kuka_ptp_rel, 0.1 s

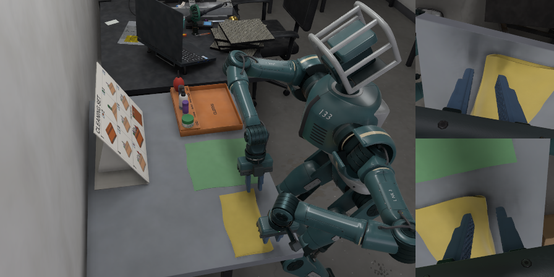R joints 107 2 -106 99 -75 61 4, 353 111 40, -1 20 -98, -100 1 1, 30. L joints 118 81 -120 121 -78 79 -53, 359 320 39, 0 -20 -98, 100 0 0, 30. Torso joints 267. Base. Camera 719 997 1107, -16 -73 -67, -98 20 2

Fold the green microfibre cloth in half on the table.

R: PTP_REL {A1 1.55, A2 0.89, A3 1.56, A4 1.58, A5 1.05, A6 0.97, A7 0.89}
L: PTP_REL {A1 1.42, A2 0.89, A3 1.79, A4 1.10, A5 1.68, A6 2.67, A7 0.88}
